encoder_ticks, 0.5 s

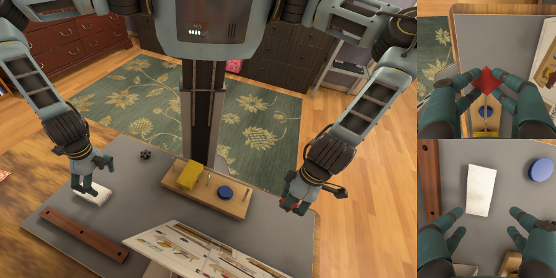R joints 84 75 -124 111 -110 53 60, 368 -363 97, 0 1 -100, -96 29 0, 72, tips 19 -44 131, 19 44 131, -19 44 131, -19 -44 131. L joints 91 42 -123 93 -92 56 23, 487 212 139, 1 0 -100, 88 -47 0, 16, tips 19 16 131, 19 -16 130, -19 -16 130, -19 17 131. Torso joints 791. Base. Camera 720 -85 651, -68 11 -72, 8 99 8
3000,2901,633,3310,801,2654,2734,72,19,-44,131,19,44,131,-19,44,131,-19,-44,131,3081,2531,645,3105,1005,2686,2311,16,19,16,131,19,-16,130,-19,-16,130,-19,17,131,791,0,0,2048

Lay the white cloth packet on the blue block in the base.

2943,2877,632,3200,829,2581,2786,73,19,-45,131,19,45,131,-19,44,131,-19,-44,131,3082,2532,645,3106,1005,2687,2311,1,19,9,129,20,-6,127,-18,-4,126,-18,5,127,790,0,0,2048
